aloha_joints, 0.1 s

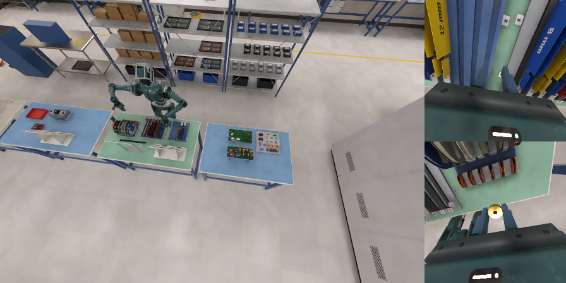R joints 137 88 -123 126 -80 100 -141, 320 -370 216, 0 0 -100, -1 -100 0, 29. L joints 106 58 -119 113 92 -72 53, 419 268 99, 1 -1 -100, 1 -100 1, 29. Torso joints 493. Base. Camera 1325 1028 1799, -41 -7 -91, -15 99 0
[1.847, 1.018, -2.069, 1.967, 1.597, -1.262, 0.918, 0.26, 2.388, 1.531, -2.149, 2.199, -1.402, 1.749, -2.456, 0.26, 0.493, 0.000, 0.000, 0.000]

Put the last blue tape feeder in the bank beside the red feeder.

[1.855, 1.158, -2.073, 1.931, 1.584, -1.296, 0.753, 0.26, 2.389, 1.530, -2.149, 2.199, -1.402, 1.750, -2.456, 0.00, 0.493, 0.000, 0.000, 0.000]
